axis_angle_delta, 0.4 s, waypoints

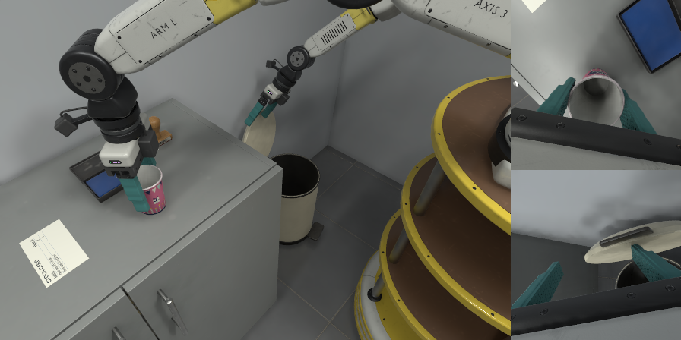R 820 80 617, 37 40 -84, 22 -92 -34, 110. L 598 615 851, 0 0 -100, 66 -75 0, 65. Camera 148 764 1328, 50 -49 -71, -72 -69 -2

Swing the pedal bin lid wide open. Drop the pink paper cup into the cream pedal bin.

right position: -1.6 -0.5 1.0; rotation: 0.16 -0.93 -0.33 0.2
left position: 0.0 0.0 5.5; rotation: 0.18 -0.97 0.17 0.1; gripper: 6.1
